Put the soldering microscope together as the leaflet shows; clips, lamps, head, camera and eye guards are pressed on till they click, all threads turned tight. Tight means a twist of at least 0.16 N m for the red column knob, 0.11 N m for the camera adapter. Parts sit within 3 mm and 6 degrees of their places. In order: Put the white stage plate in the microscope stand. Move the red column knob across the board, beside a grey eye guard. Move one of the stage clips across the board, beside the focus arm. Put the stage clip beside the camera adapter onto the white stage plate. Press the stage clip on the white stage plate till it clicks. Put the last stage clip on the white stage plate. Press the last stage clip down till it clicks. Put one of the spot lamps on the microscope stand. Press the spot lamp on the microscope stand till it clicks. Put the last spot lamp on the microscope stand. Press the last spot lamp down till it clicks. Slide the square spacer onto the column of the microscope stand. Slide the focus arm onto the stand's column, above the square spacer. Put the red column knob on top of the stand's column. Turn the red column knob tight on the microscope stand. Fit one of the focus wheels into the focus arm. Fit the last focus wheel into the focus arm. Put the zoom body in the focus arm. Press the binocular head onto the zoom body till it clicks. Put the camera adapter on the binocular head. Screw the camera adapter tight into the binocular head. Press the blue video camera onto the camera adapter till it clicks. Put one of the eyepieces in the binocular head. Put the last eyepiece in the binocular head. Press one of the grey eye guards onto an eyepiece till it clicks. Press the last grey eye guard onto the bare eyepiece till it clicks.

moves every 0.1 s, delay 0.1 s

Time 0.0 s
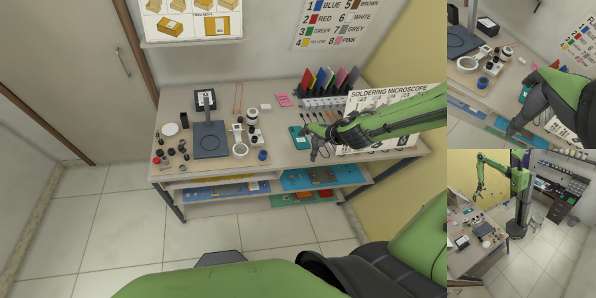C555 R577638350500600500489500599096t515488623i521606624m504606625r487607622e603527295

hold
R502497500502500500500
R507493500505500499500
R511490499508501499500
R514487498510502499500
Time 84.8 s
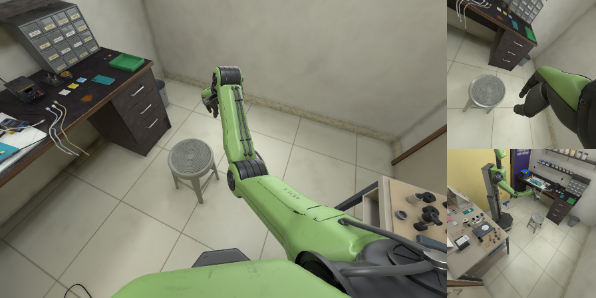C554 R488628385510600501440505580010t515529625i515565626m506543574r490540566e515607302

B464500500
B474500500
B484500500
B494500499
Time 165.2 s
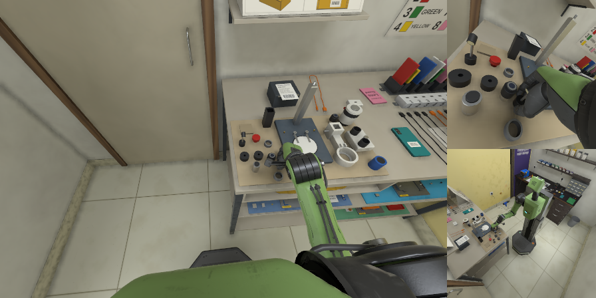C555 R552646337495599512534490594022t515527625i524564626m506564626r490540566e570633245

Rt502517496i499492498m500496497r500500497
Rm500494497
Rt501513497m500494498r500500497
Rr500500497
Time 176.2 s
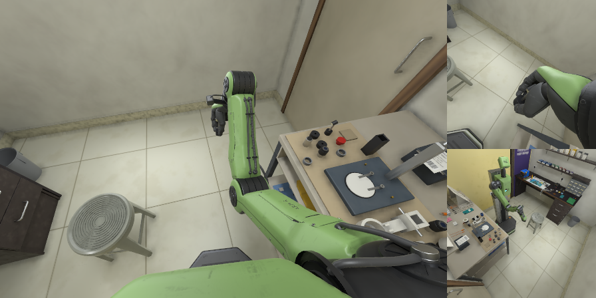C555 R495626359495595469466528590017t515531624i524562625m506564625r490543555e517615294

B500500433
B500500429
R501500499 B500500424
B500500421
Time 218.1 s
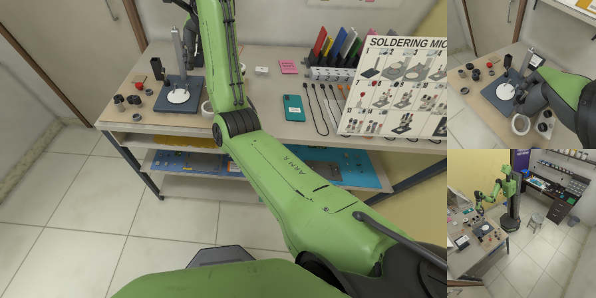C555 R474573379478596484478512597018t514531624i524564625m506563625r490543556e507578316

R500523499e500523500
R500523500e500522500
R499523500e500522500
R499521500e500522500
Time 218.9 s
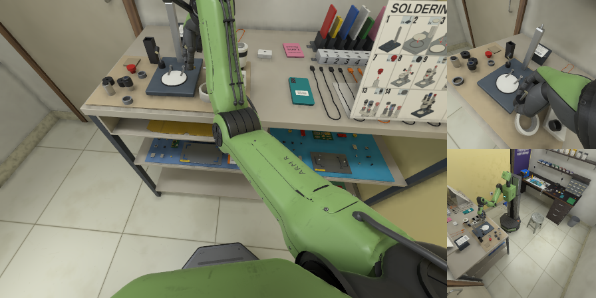C555 R474573379478596484478512597018t514531624i524564625m506563625r490543556e507577316

R500520499e500521500
R500517500e500518501
R500512500e500513501
R500507500
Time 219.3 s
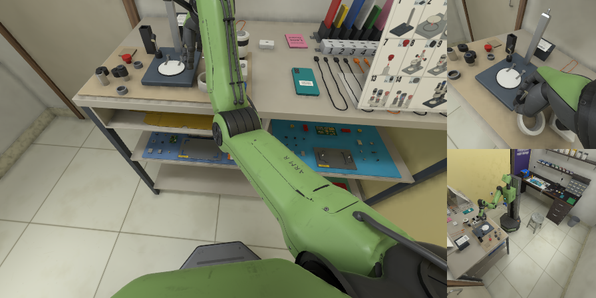C555 R474572379479596484478512597018t514531624i524564625m506563625r490543556e507576316

hold
hold
hold
R498500507501500500500
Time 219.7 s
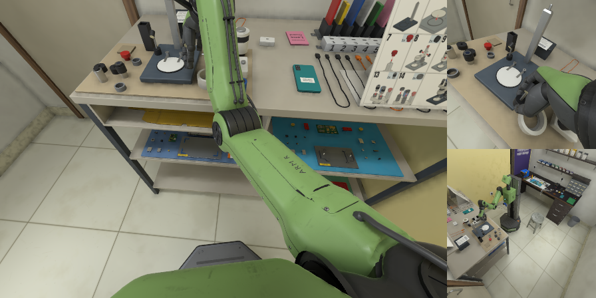C555 R474572379479596484478511597018t514531624i524564625m506563625r490543556e507576316

R496499515502500499500
R495498522503501499500
R495498527504501499500
R495499533506501499500t502514496i498492498
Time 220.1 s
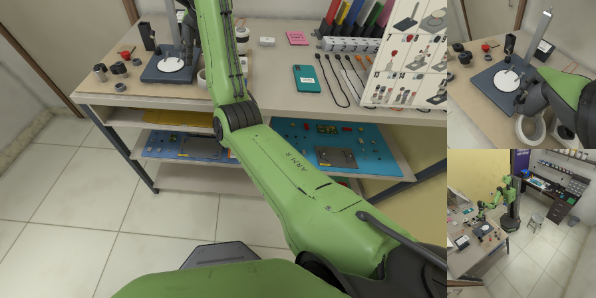C555 R472572386480597487479509597018t514531624i524564625m506563625r490544556e508570318

R495499537507501499500t502516495i498491497m500492497
R497500537507502499500t503518494i498490497m500491497
R499500534507502499500t503519494
R501501530507501499500
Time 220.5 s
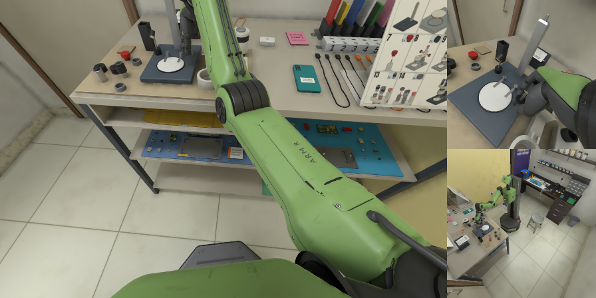C555 R470572399481598494480502598018t515531624i523564625m506563625r490544556e509561320

R503503527506501499500t502519494
R505509522505501499500
R505513517505500500500
R503513511
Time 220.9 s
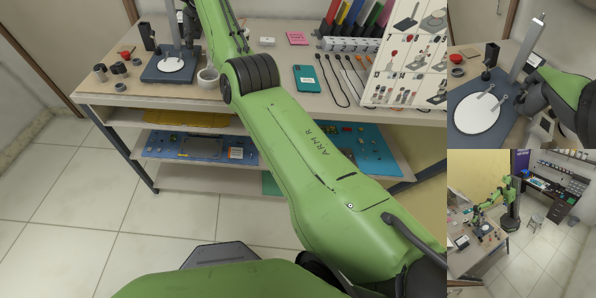C555 R471574411483599502481494598018t515531624i523564625m507563626r490544556e511551321

R502510506502500500500t501513496i499493498m500494498
R501505503
hold
Rt500513496
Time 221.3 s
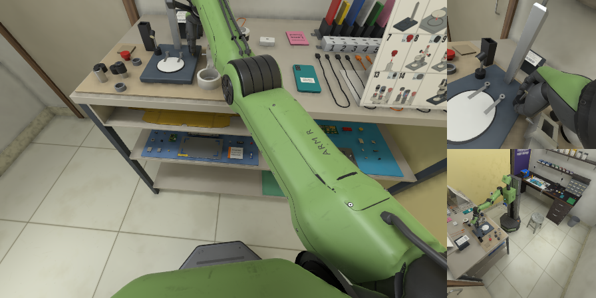C555 R472578414483598506481491598018t515531624i523564625m507563626r490544556e512552322

R500500500
hold
hold
hold
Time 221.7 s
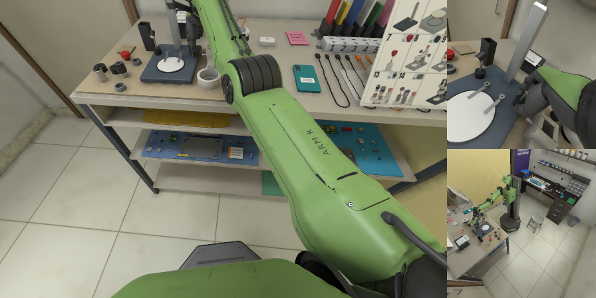C555 R472578414483598506481491598018t514531624i523564625m507563626r490544556e512552322

R501500500
hold
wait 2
R499500499
R498500499500499499500
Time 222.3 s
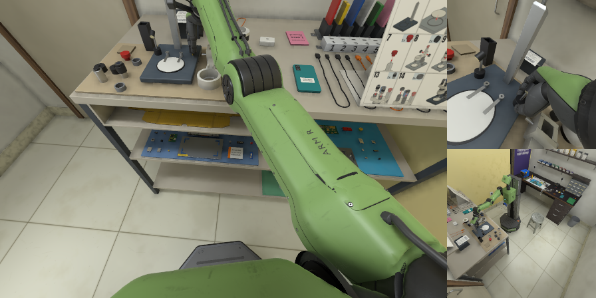C555 R472578414483598506481491598018t514531624i523564625m507563626r490544556e512553322

R498501499
R499500499500499499500
hold
R500501500
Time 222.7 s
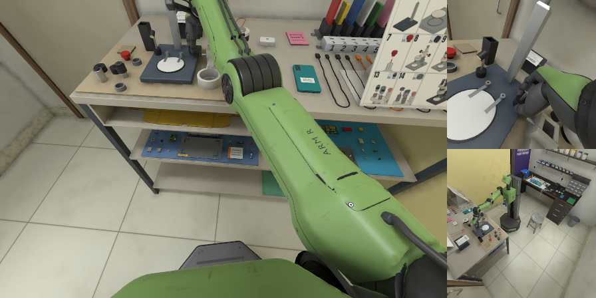C555 R471579414484599505479491597018t514531624i523564625m507563626r490544556e512552322

R500503500
R500505500
R500505500
R500504500
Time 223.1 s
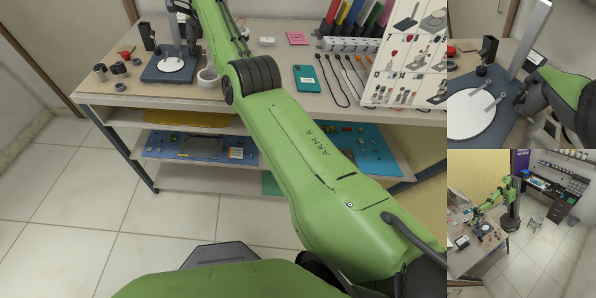C555 R471581414484599505479492597018t514531624i523564625m507563626r490544556e512553322

R500503500500500500500
hold
hold
R500501500499502502500
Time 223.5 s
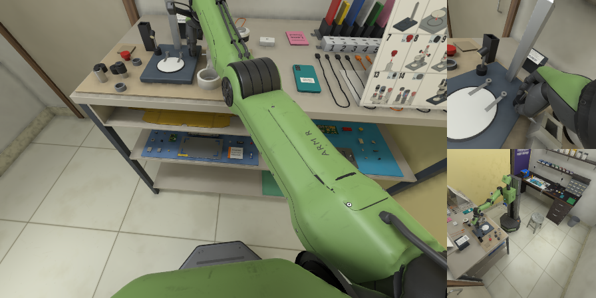C555 R471581414484599505479491597018t514531624i523564625m507563626r490544556e512553322

R501501499499504504500t502514496m499493497
Rt502513496
R500501500t502514496
Rt501516495i499492497m500492496
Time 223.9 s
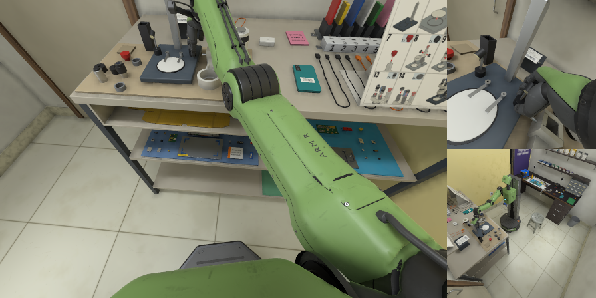C555 R471581414480598505483491598018t515531624i523564625m506563625r490544556e512556322

Rt501518494i499491497m500491496
Rt501514496i499493498m500493497
Rt500505499i500498500m500498500
Rt500499500i500501500m500501500
Rt500498500i500502500m500502500
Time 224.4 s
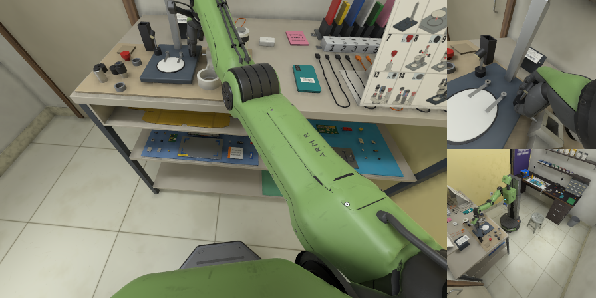C555 R471581414481598505483492598019t515530624i523565625m506563625r490544556e512556322

Rt500497500i500503500m500503500
Rt500496500i500504500m500504500
Rt500495500i500505500m500506500r500498504
Ri500502500m500504500r500497506
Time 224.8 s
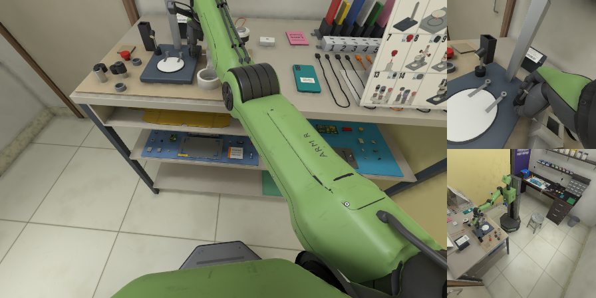C555 R471581414481598505483492598026t515527624i523569625m506567625r490543556e512556322

Rr500497507
Rr500499506
R500499500
R500496500r500500503
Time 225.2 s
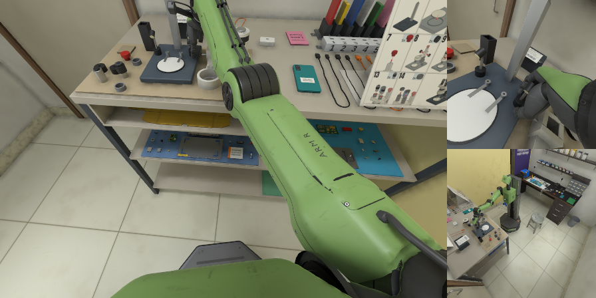C555 R471581414481598505483492598031t514524624i523570625m506570625r490540565e512556322

R500490500500501500500
R500483500500502500500
R499476500
R499467500502501500500
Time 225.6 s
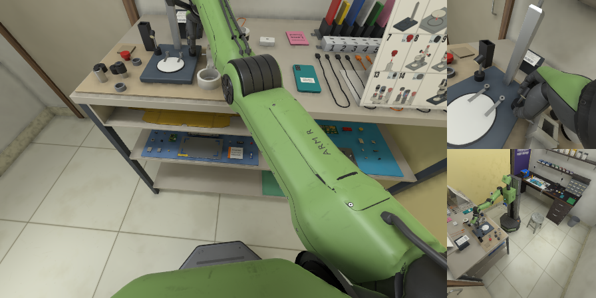C555 R471574414481598505485492598032t514524624i523570625m506570625r490540566e512549322

R500462500504500499500
R501470499506496497500
R501482498509491495500
R502495496509490495500
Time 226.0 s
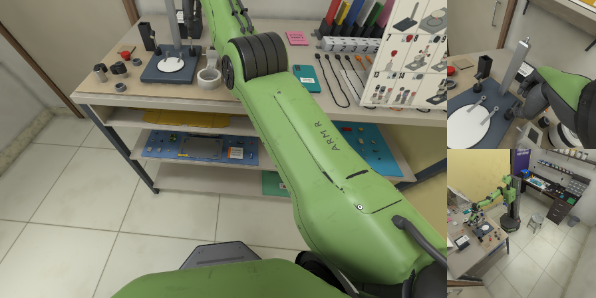C555 R472562414483598512480485597032t514524624i523570625m506570625r490540566e512543322

R505502493508491495500
R506504491507492496500
R506504491506494496500
R505504492504496497500
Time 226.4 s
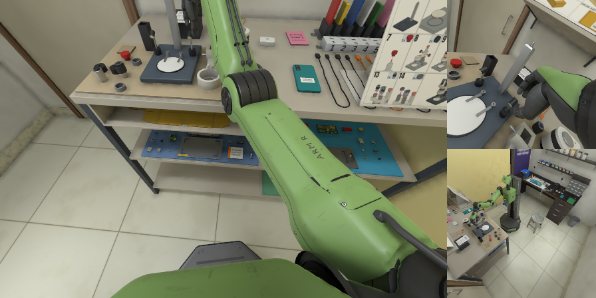C555 R474563411488597523466474590032t514524624i523570625m506570625r490540566e512561321

R504503494503497498500
R502502497
hold
hold
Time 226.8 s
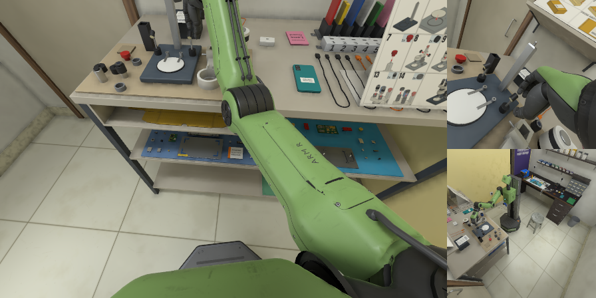C555 R475563409489596525463472589032t514524624i523570625m506570625r490540566e512566321

hold
R500501500
R500503500
R499504500
R499504500501499500500
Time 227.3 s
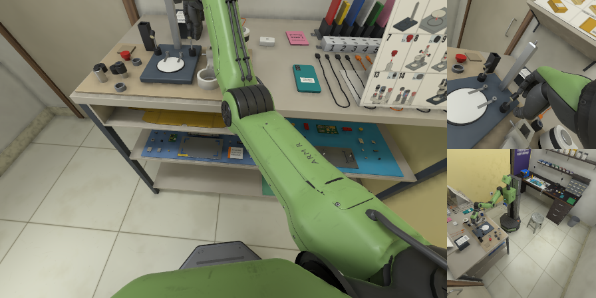C555 R475565409489596525463473589032t514524624i523570625m506570625r490540566e512566320

R500505499
R500506500
hold
Ri501499500
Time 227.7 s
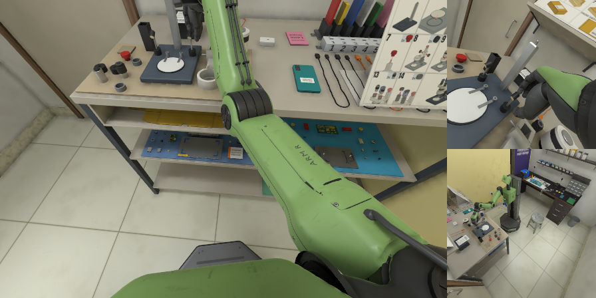C555 R475565410488596527462471588032t514524624i523571625m506570625r490540566e511568320

hold
hold
R501508500
R500510500i500498501
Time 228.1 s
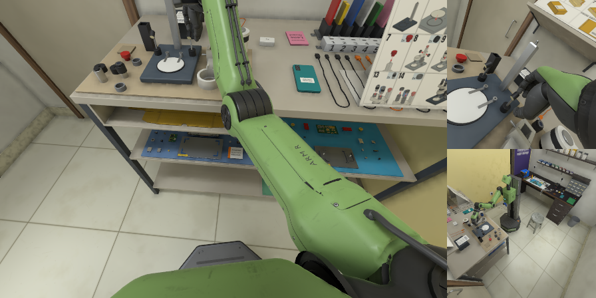C555 R475565409488596527462470588033t514524624i524572625m506570625r490540566e511569320

R500512501
R500514502i499496500
R501516502i499494499
R501518502i499492499
